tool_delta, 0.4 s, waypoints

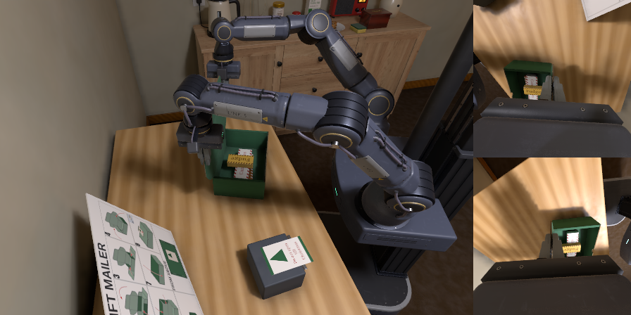R -48 554 925, 0 99 -12, 99 -2 -13, 3. L -91 554 585, 3 99 11, -99 2 13, 3. Base. Camera 758, -1 68 73, 100 1 0

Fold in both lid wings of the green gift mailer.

R499513501505500523498 L499487501495500477497 B500500500
